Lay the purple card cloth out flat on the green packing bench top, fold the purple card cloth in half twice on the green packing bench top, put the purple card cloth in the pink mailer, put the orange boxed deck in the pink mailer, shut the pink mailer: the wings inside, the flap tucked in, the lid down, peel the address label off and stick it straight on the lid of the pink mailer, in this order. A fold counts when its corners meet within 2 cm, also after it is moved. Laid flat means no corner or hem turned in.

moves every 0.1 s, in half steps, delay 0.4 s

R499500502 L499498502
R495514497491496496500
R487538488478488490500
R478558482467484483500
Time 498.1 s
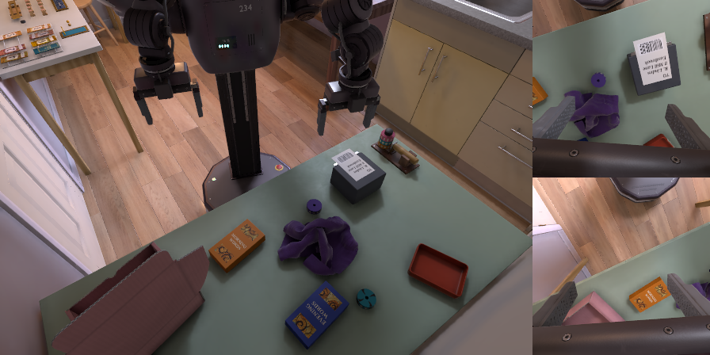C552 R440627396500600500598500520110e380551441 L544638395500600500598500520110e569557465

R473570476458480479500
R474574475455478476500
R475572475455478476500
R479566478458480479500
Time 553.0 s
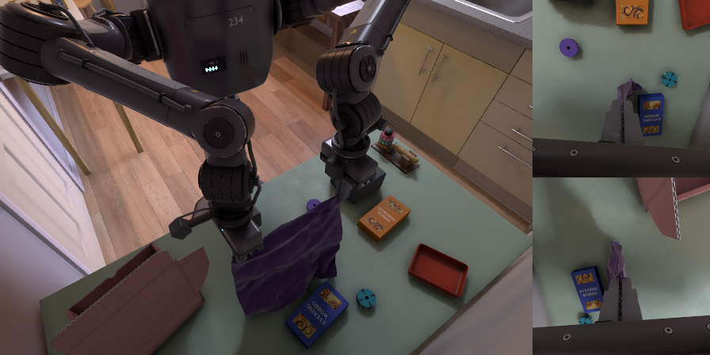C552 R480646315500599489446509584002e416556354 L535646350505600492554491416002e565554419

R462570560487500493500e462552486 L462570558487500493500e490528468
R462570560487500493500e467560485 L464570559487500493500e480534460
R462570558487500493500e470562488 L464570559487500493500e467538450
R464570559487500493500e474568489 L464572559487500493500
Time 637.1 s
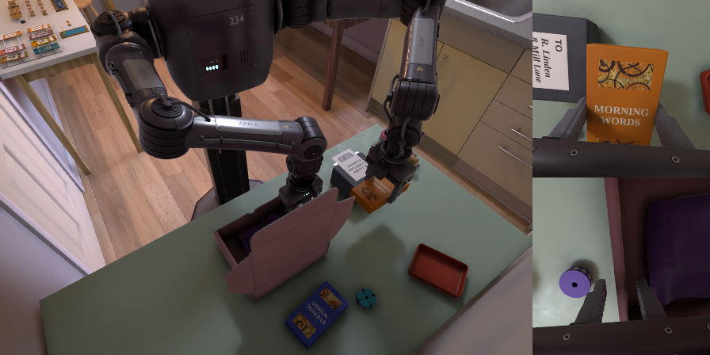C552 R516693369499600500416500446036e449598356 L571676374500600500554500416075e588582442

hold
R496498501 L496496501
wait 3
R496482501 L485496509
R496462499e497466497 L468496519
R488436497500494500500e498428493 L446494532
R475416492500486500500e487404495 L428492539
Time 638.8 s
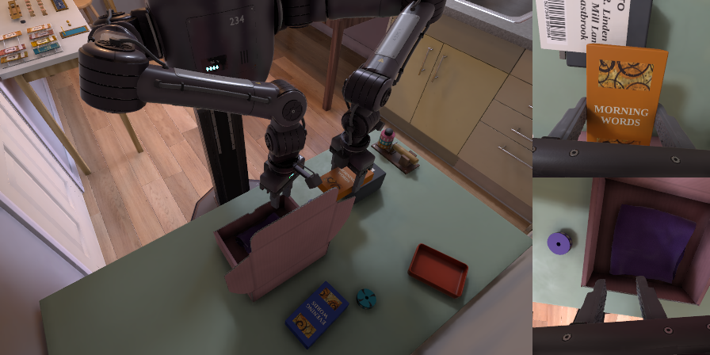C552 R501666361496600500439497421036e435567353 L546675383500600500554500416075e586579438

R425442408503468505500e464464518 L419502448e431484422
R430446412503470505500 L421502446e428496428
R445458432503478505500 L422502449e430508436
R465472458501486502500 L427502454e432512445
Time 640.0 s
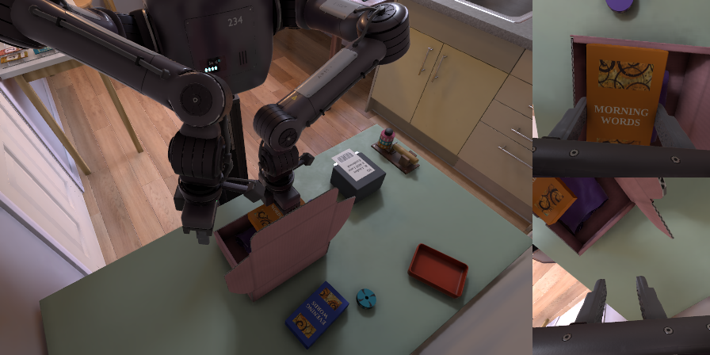C552 R465637323487599500494499400036e412545360 L502677358500600500554500416075e555580401

R501498504 L501496504
R503500505 L503498505
L503498503
hold
hold
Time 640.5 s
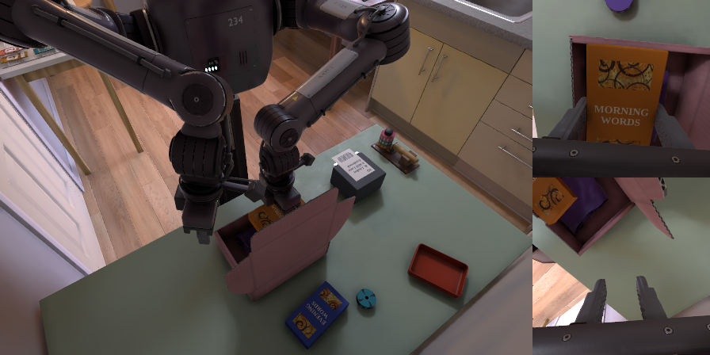C552 R466637323487599500494499400036e412545360 L502677358500600500554500416075e555580401

hold
R506498493500498500500 L492500498
R513498481500496500500 L482504491
R524500465500494500500 L468510481
R532502450500492500500 L458514477
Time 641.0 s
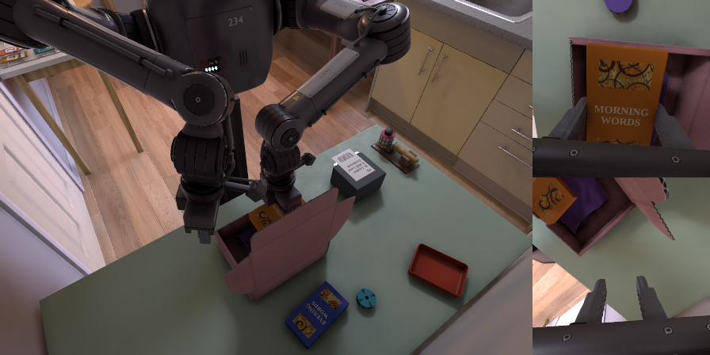C552 R466638323487599500494499400036e412545360 L503677358500600500554500416075e555580401

R535502445501490502500 L460524479
R534502447501490502500 L471536484
R528500462500492500500 L486546492
R518498480 L496554501
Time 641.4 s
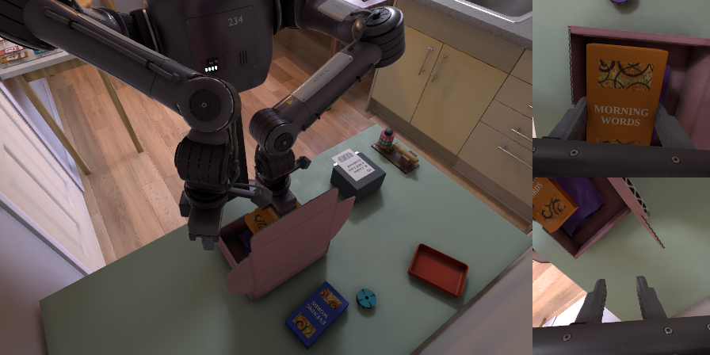C552 R468637320487599500496499400036e417546359 L500678356500600500554500416075e551581399

R508498494 L497548503e486526492
R500498500 L499540504
L499530502
L499526502
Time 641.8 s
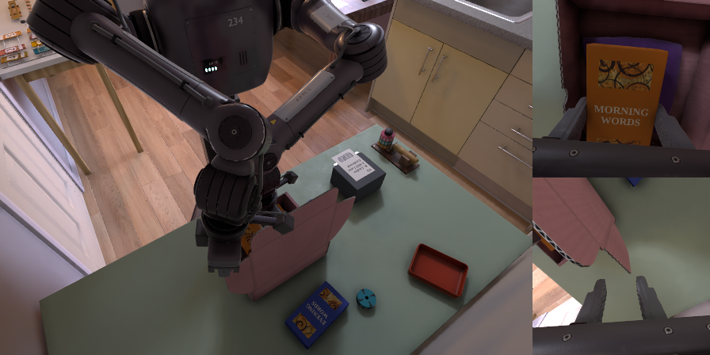C552 R476638307486599500504501400036e432551359 L492687351500600501554501416075e543587395

L501516502
L501510502
hold
L501502504500500500518
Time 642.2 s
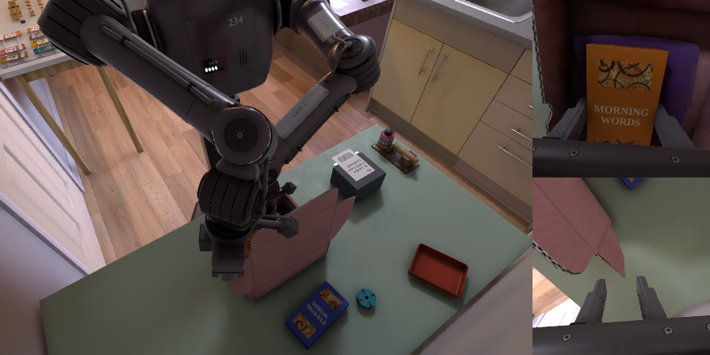C552 R477638305486599500504500400036e434552359 L492696351500600500554500416075e541592394

hold
L501498502
hold
L499498502
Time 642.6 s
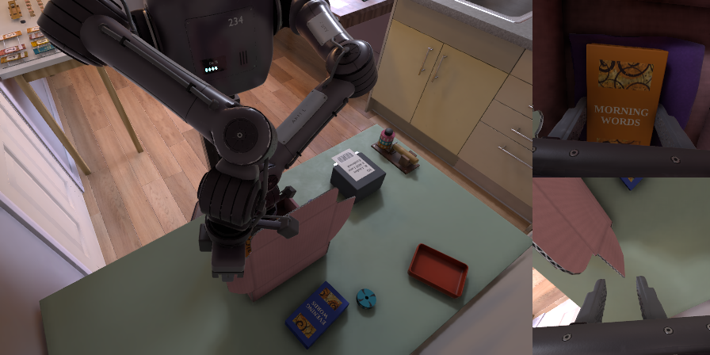C552 R477638305487599500504500400036e434552359 L492700351500600500554500416075e540594394

hold
hold
hold
hold
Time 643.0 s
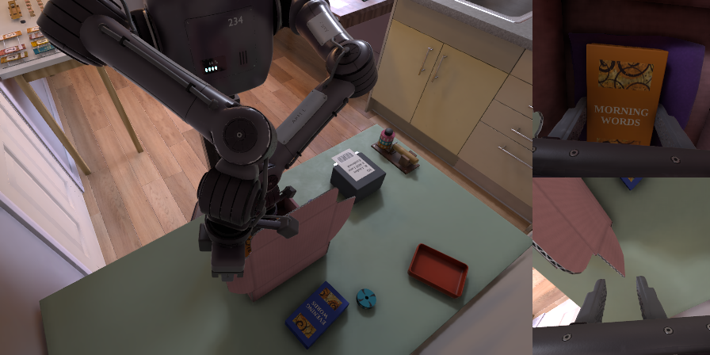C552 R477638305487599500504500400036e434552359 L492700351500600500554500416076e540594394

hold
L501496502
L501482502
L501464502
L501438504
L501416504498504499495e513448505
L506416510498524499500
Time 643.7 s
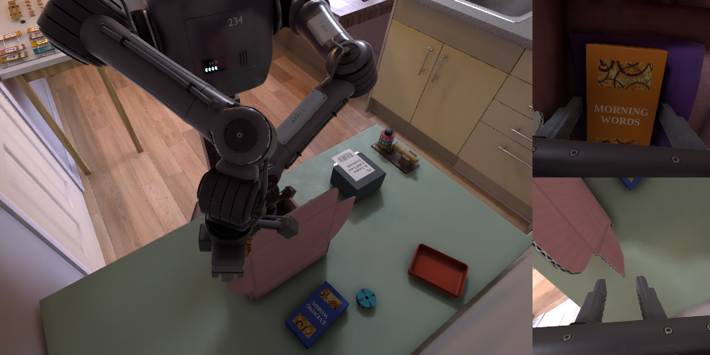C552 R477638305487599500504500400036e434552359 L492700351500600500554500416093e540594394

L512424516500546500500
L519434523500568500500
L524440529498584499495
R501498504 L527444532496592499500e525438529
